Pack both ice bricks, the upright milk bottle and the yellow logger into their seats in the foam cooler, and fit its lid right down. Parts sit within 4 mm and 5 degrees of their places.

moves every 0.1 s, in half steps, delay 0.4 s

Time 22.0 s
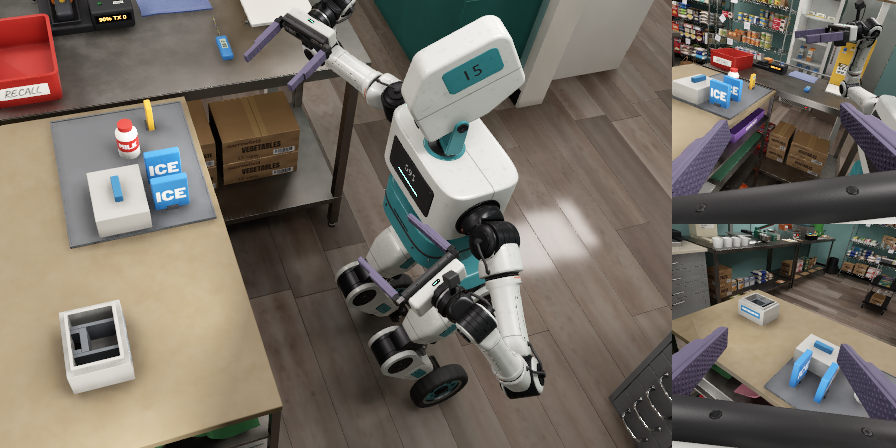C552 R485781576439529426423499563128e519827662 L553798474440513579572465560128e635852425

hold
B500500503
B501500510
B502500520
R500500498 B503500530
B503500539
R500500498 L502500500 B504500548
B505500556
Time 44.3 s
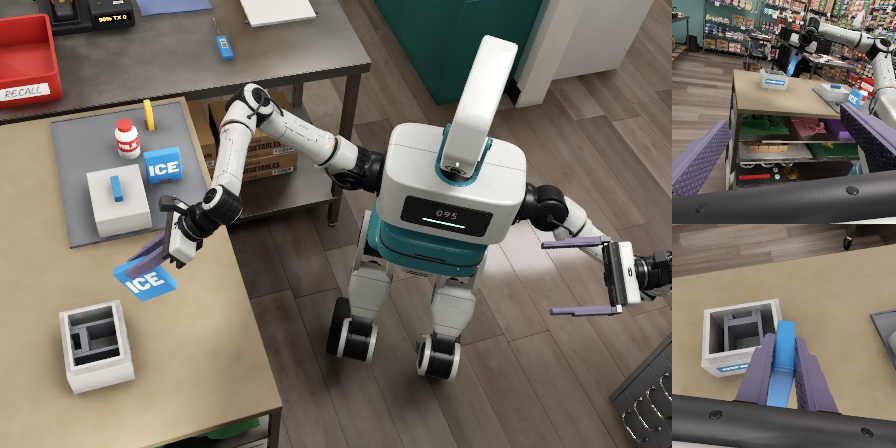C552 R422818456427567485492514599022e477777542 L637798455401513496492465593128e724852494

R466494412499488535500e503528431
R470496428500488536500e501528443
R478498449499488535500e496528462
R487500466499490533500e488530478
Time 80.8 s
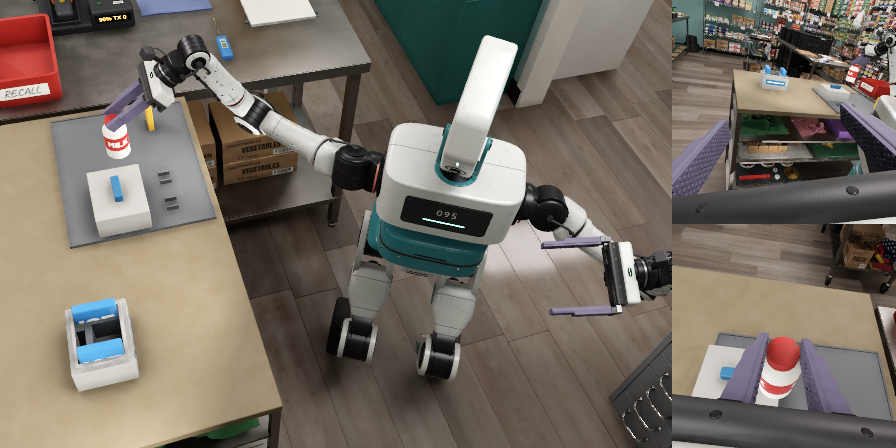C552 R395806553426562475468500595037e476828590 L637798455401513496492465593128e724851494

R513498391500490500500e476486451
R512498393500490500500e477486447
R512498393500490500500e479486443
R513498391498490502500e480488440
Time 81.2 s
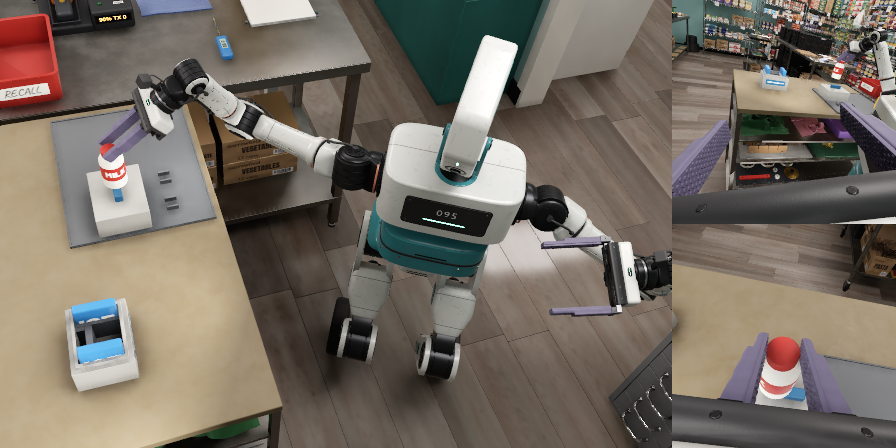C552 R397806526428563469460500592037e471825581 L637798455401513496492465593128e724852494

R513498391498492502500
R513498393500492500500
R513498393500490500500
R513498391498490500500
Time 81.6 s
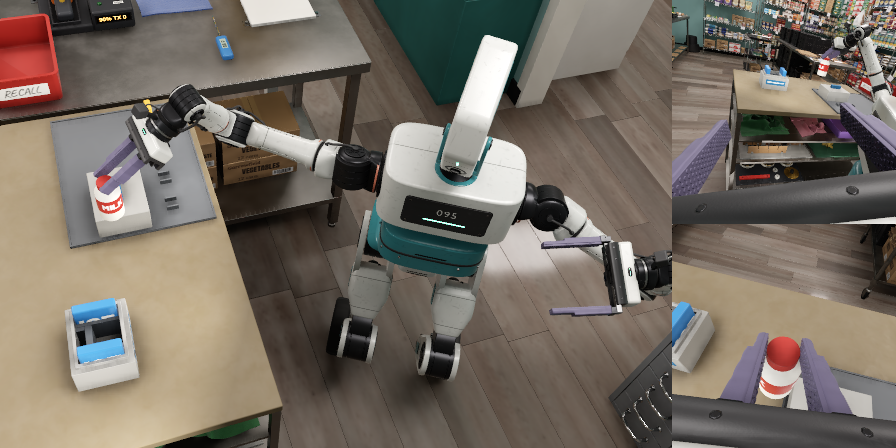C552 R400806502431563464454500589037e466822569 L637798455401513496492465593128e724851494

R513498393498490502500
R513498393500490502500
R512498393500492500500
R513498393498494500500
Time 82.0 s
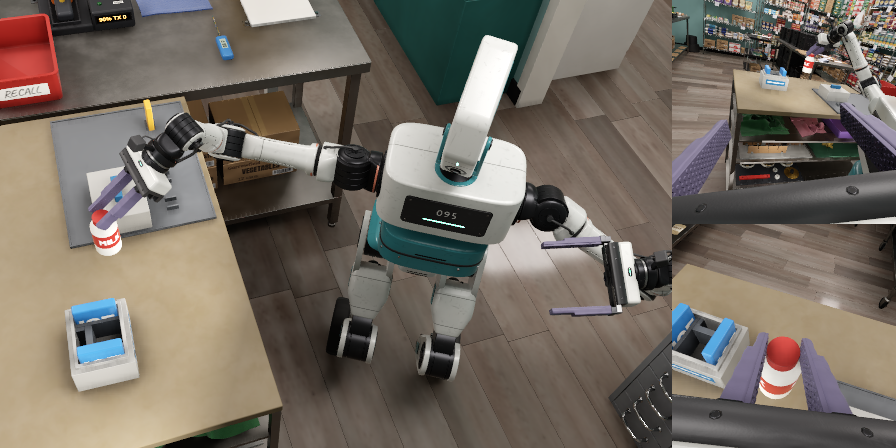C552 R403806478434563460448500585037e462819554 L637798455401513496492465593128e724851494

R514500397498494502500
R511502413498492502500
R507504442500492502500
R504504471500494500500
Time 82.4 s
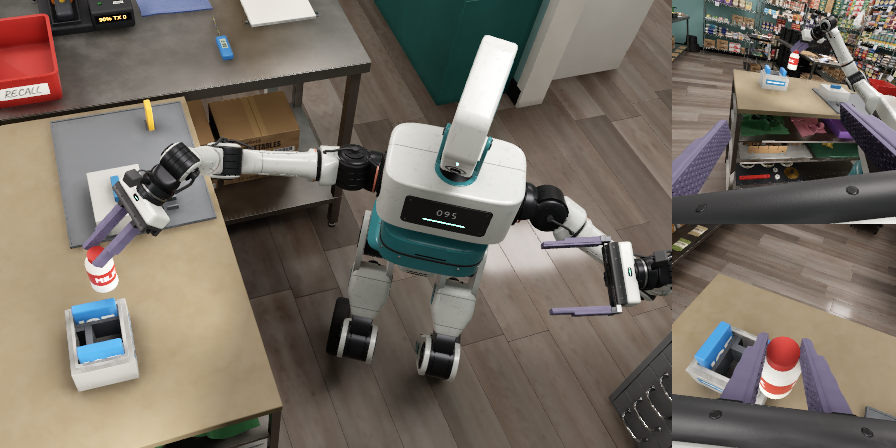C552 R405806454437563455442500582037e463817536 L637798455401513496492465593128e724851494

R500500490
hold
hold
hold
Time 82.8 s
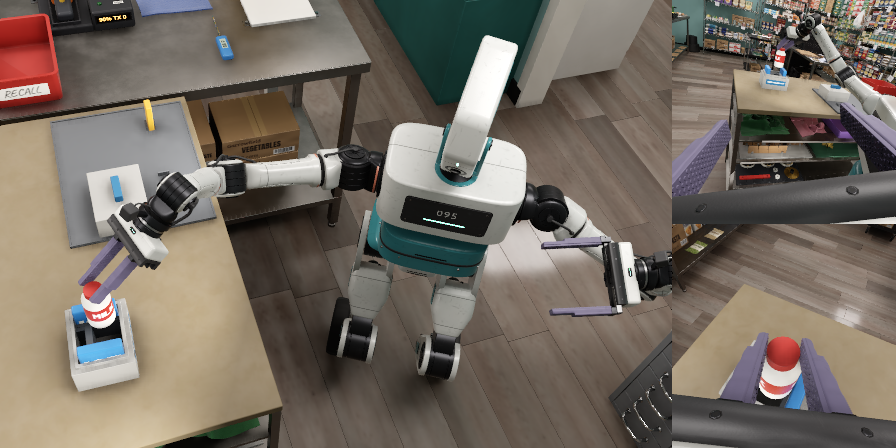C552 R408807436439563452438500579037e466814522 L637798455401513496492465593128e724851494

hold
R502518502
R502536502498500502500
R500544502
R502540500
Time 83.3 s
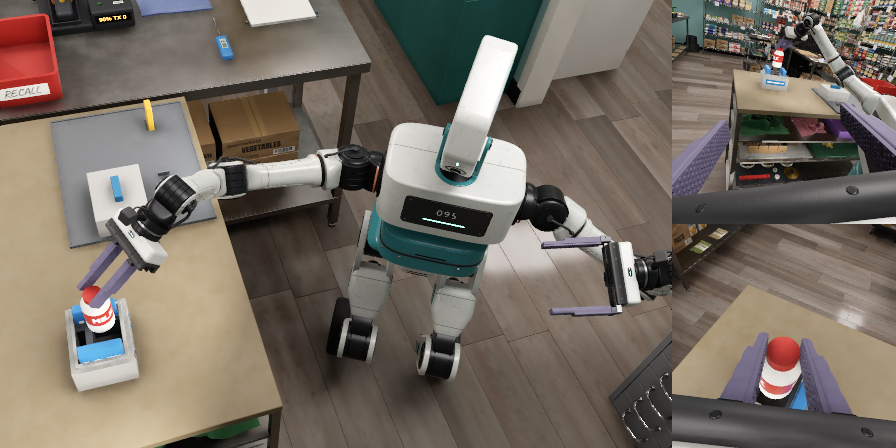C552 R408808434440563451437500578037e466814521 L637798455401513496492465593128e724851494

R502530500
R502522502
R504516501
R507512503
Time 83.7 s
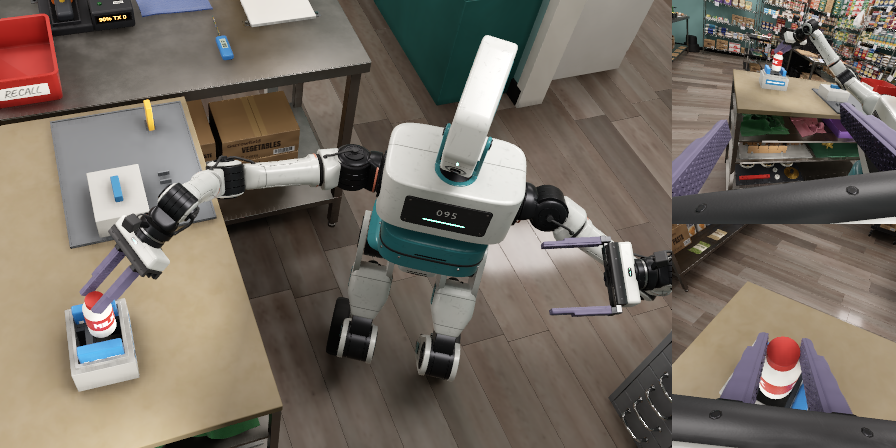C552 R408814434439562451437500578037e465818525 L637798455401513496492465593128e724851494

R507514503
R502516502
R500522498
R498530500
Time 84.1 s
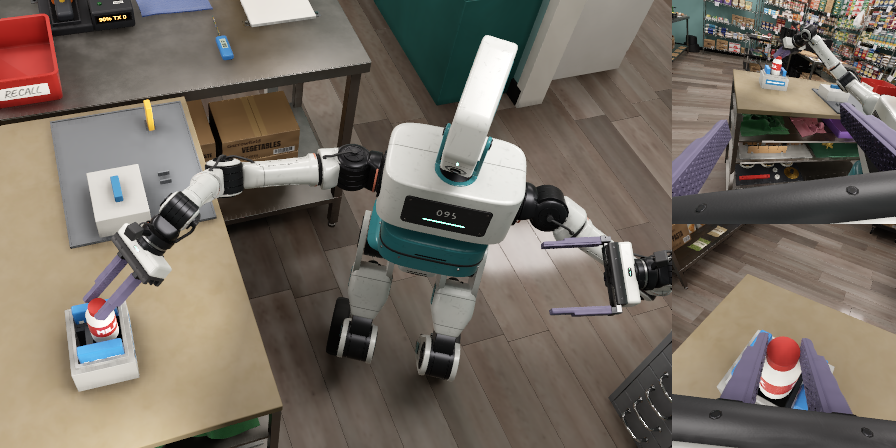C552 R408819434439562451437500578037e464820528 L637798455401513496492465593128e724851494

R498540500
R498548500
R498546500
R500536500
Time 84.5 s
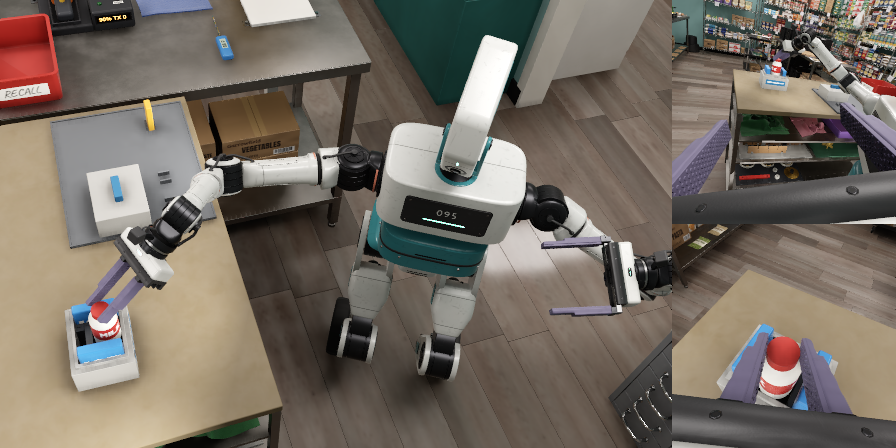C552 R409824434439562451437500578037e463822530 L637798455401513496492465593128e724851494

R502522500
R502510500
R500502502
hold
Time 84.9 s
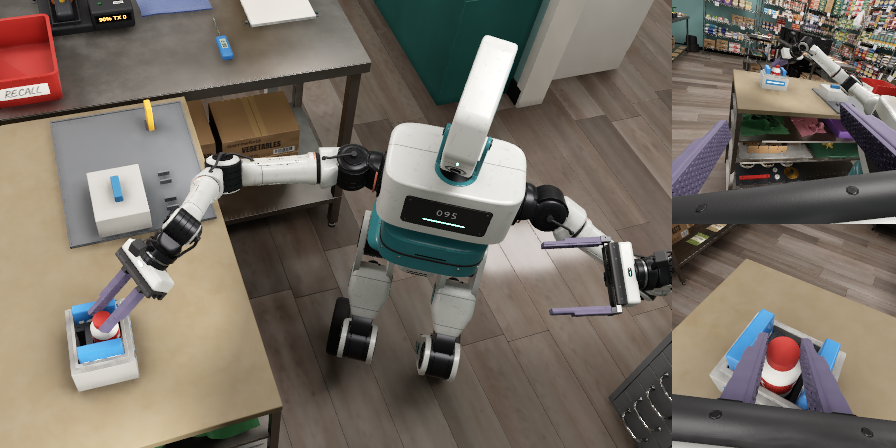C552 R408833434439562451437500578037e463824534 L637798455401513496492465593128e724851494

hold
hold
R500502500500500500512
hold
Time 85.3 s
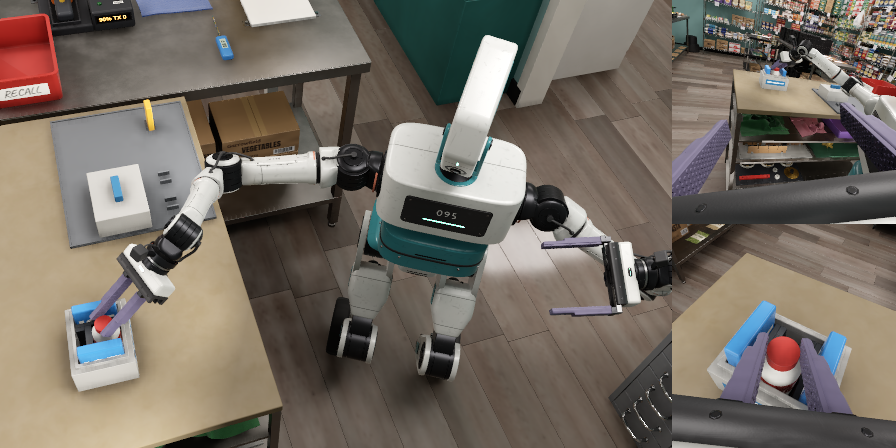C552 R408837434439562451437500578037e463825535 L637798455401513496492465593128e724851494

hold
hold
hold
hold
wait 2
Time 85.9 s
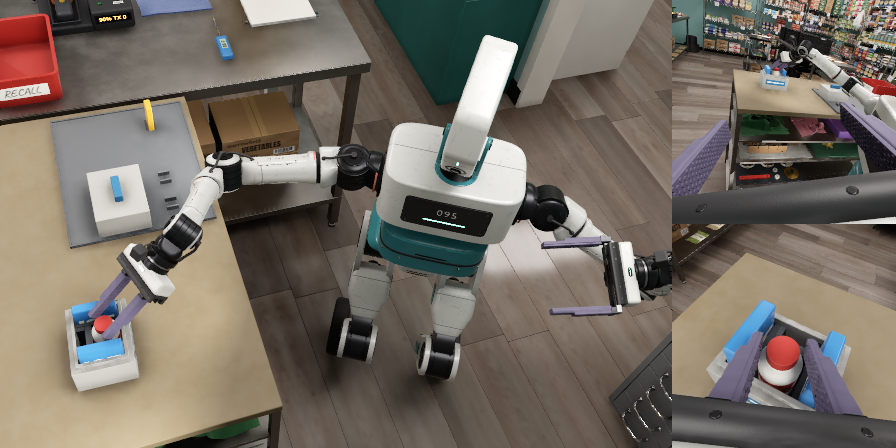C552 R408837435439562451437500578049e463825536 L637798455401513496492465593128e724851494

R500484500
R501470508500502500500
R501470542500504500500
R500478577500506500500
R499488599500506500500
R500494605500506500500
R501500607500506500500
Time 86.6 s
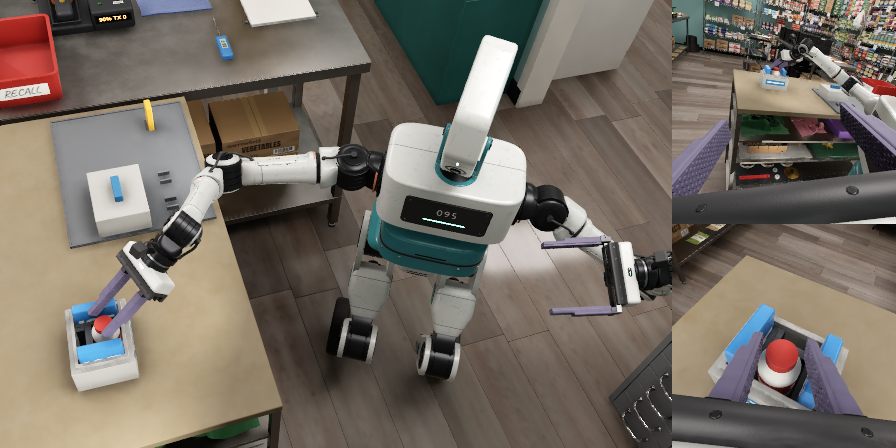C552 R408834435439562451437500578049e463824535 L637798455401513496492465593128e724851494

R503504607500504500500e519484608
R503506607500504500500e529490605
R501504607500506500500e536490602
R501506607500506500500e541496593
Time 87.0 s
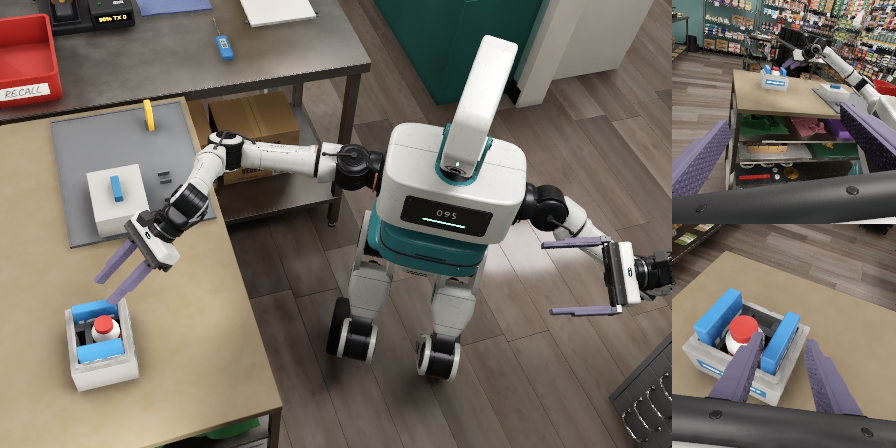C552 R409830455436561453441500581049e462822553 L637798455401513496492465593128e724851494

R501504607500506500500e549498592
R501506607500506500500e554500585
R503504607500506500500e557506576
R502504605500506500500
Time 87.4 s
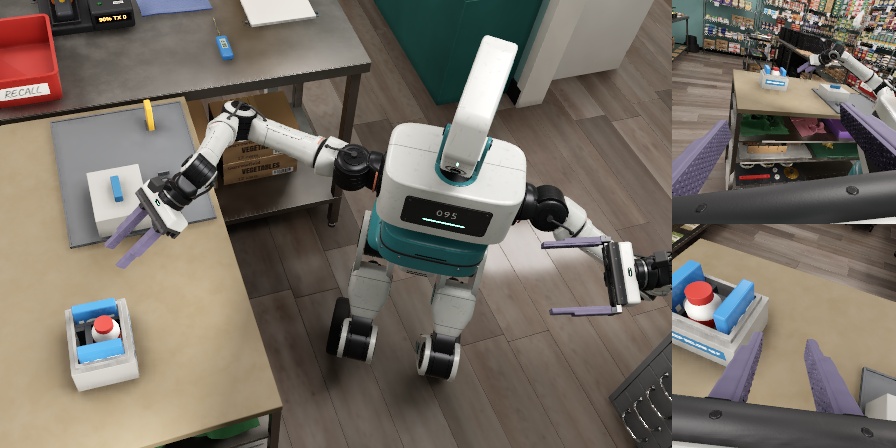C552 R409831478434560456444500583049e468819576 L637798455401513496492465593128e724851494

R501504607500506500500
R501504607500506500500
R501504607500506500500e567522554
R503504607500506500500e561544543
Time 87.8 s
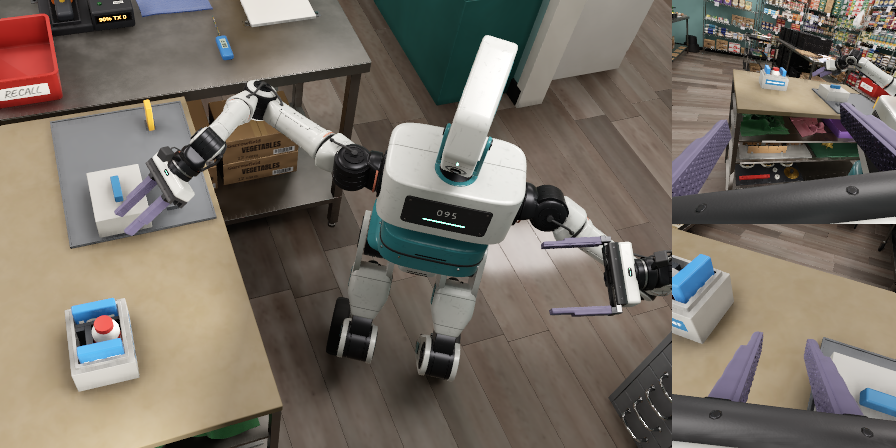C552 R409832498432559458447500585049e480819595 L637798455401513496492465593128e724851494

R502504605500506500500e544572523
R500506605500506500500e531590507
R501506607500506500500e526592496
R501504607500506502500e516590483
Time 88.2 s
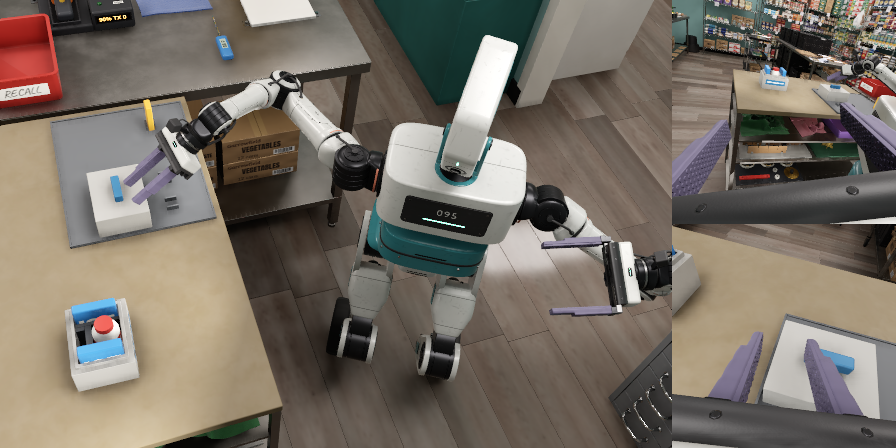C552 R410833525429559461452500588049e495823609 L637798455401513496492465593128e724851494

R501502607502508502500e502584471
R501504607502508500500e495570468
R501506607500506500500e493552471
R501504609500508500500e490538473
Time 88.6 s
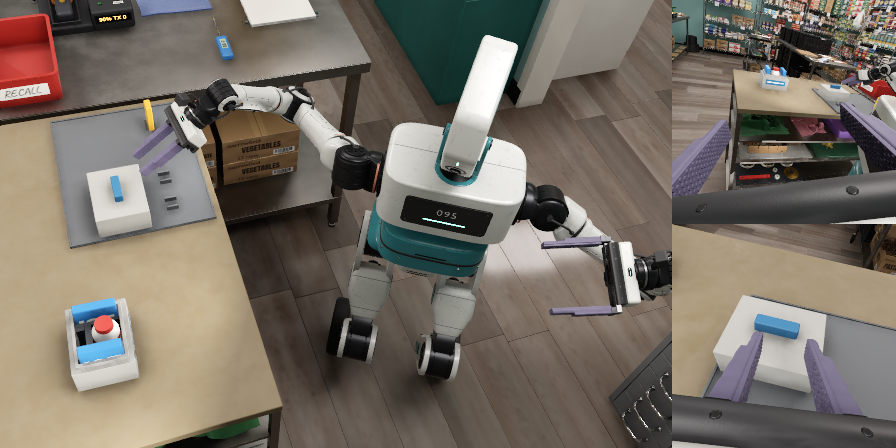C552 R410834548427558463455500589049e504841612 L637798455401513496492465593128e724851494

R501502609500508500500e481528471
R499502608500508500500e476518473
R499502608500508500500e477506481
R500502605502508502500e485494492
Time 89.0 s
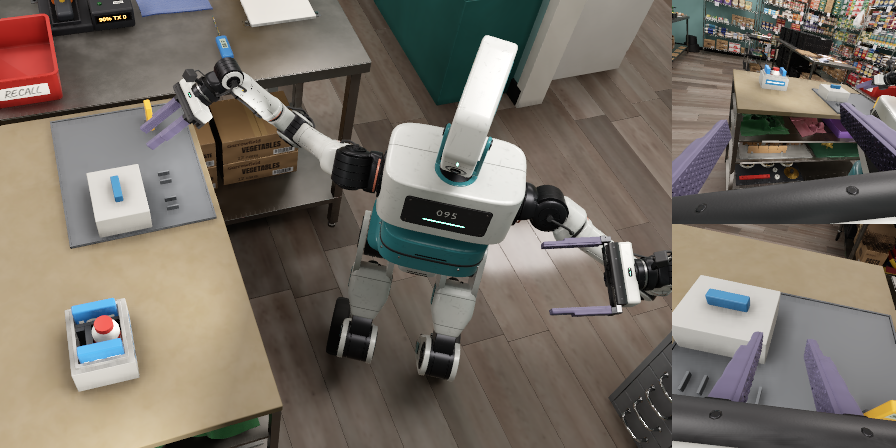C552 R411835571425557466459500591049e504857606 L637798455401513496492465593128e724852494

R501502597502506502500e497484509
R500500575500506500500e504482515
R500498549
R499498522
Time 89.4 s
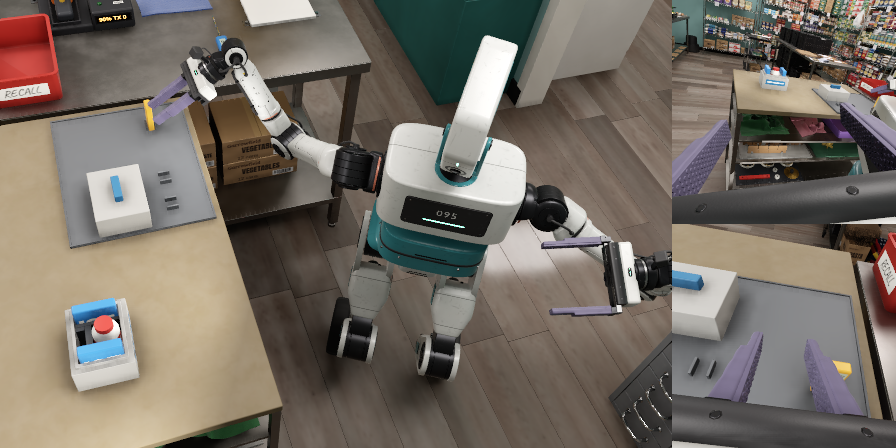C552 R411836595423556469463501593049e500862601 L637798455401513496492465593128e724852494

R499500508
hold
hold
R493506497500502500518e493506491
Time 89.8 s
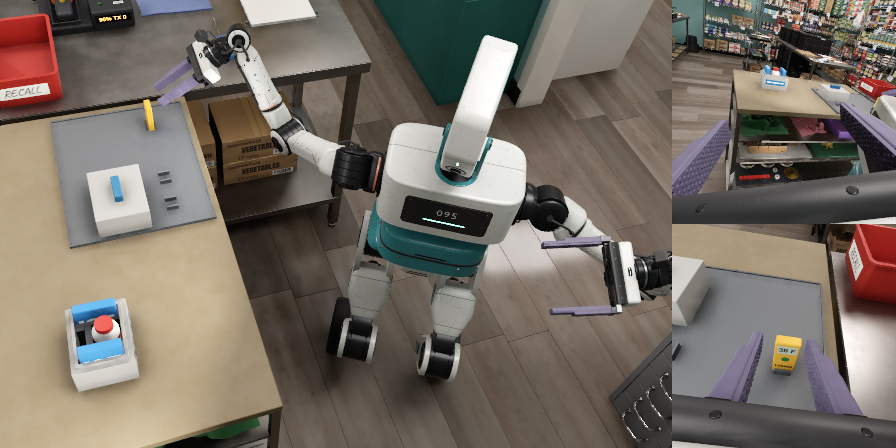C552 R411837611422556471466501594049e500858603 L637798455401513496492465593128e724852494

R485514494e485512482
R474526490e480516473
R466536489e484518474
R466536489e491516481
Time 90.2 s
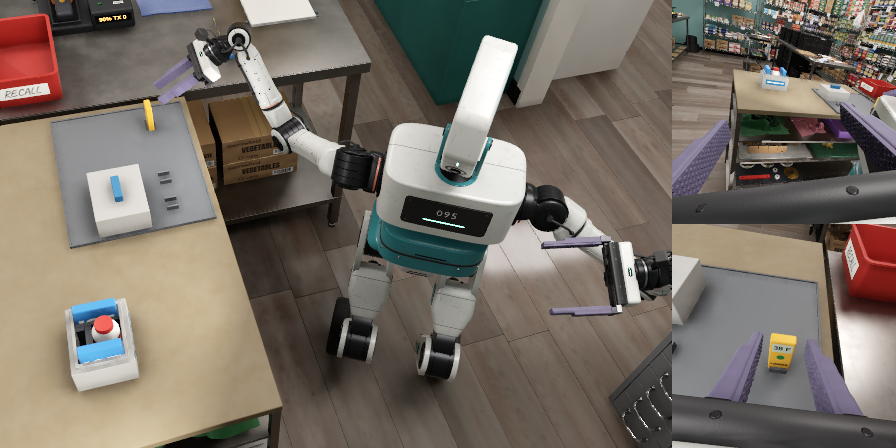C552 R411837612422556472467500594049e501858603 L637798455401513496492465593128e724851494

R472532490e496514486
R479524493
R485516496
R493510497
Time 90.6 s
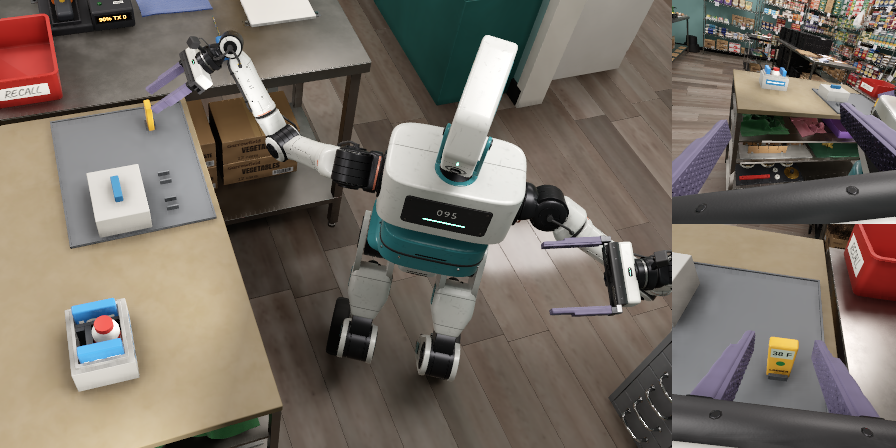C552 R406842610422556473467500594067e497861598 L637798455401513496492465593128e724851494

hold
hold
hold
R500500500500500502460
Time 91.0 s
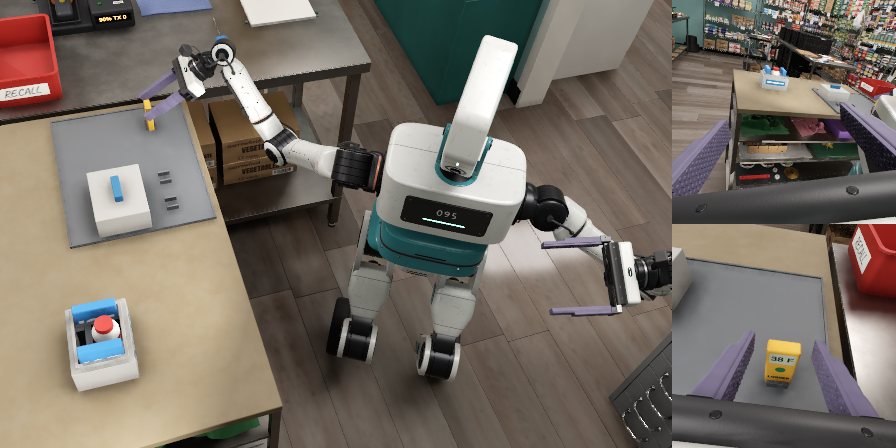C552 R401848608422556473467500594067e496863596 L637798455401513496492465593128e724851494

R500500500500500502460
R500500500500500500460
R500500500500500498460
R500500500500500500463
hold
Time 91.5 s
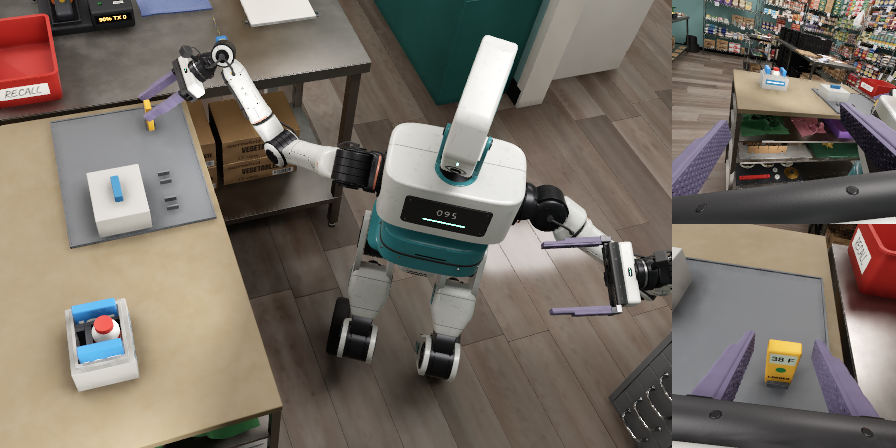C552 R401848608421556473467500595066e497864596 L637798455401513496492465593128e724851494

R500496500
R500484500
R500466500
R500438498
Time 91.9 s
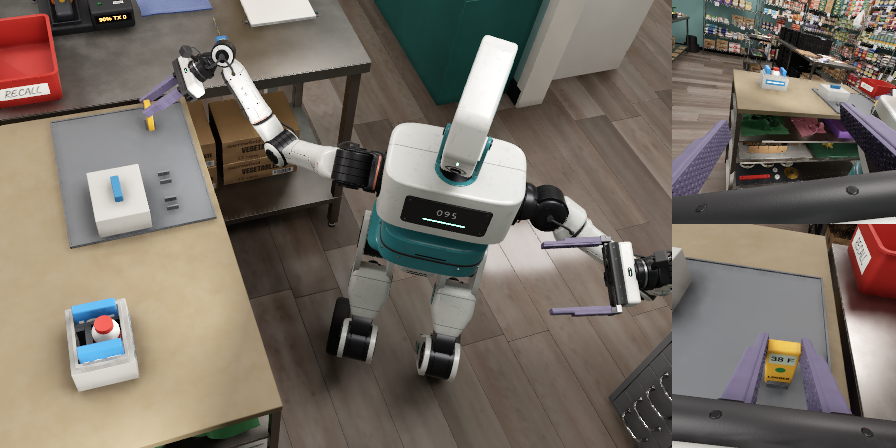C552 R401848608421556473467500595036e497864596 L637798455401513496492465593128e724851494

R500416490e472444513
R500404476e464438506
R498402462e466440501
R497414440e469450497
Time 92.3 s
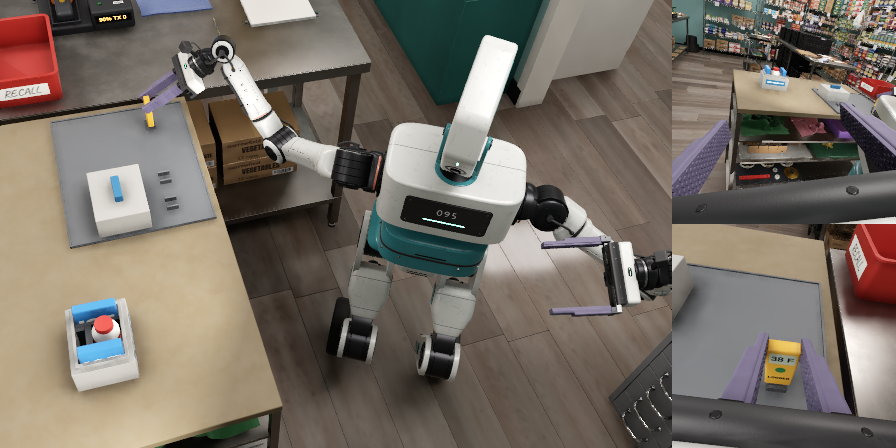C552 R401843608421556473467500595036e496862597 L637798455401513496492465593128e724851494

R497430419e484464501
R497452403500502500500e490476500
R497474393e496486501
R496490387e491494493
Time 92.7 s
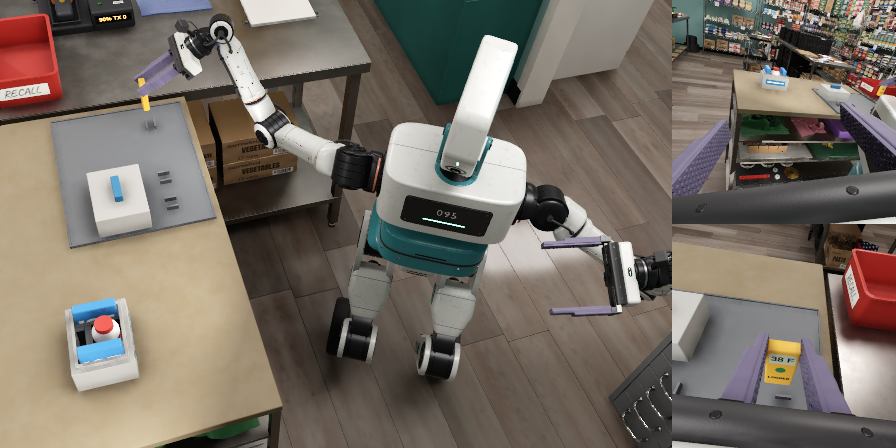C552 R401822602422556473467500595036e489849599 L637798455401513496492465593128e724852494

R497498389e483500482
R497500389e478498477
R497500389e476492475
R497500389e474488474
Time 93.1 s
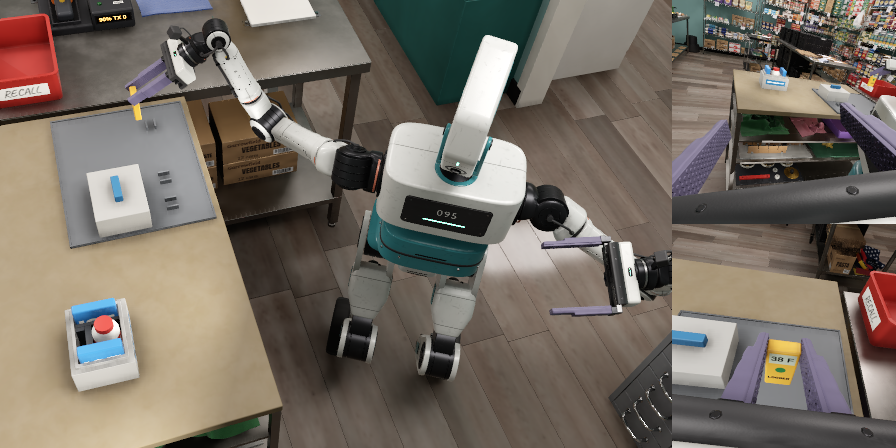C552 R400813580421556475469500595036e487843598 L637798455401513496492465593128e724851494

R496500387e471482470
R497500389e471480468
R497500389500500500500e468474463
R497500389
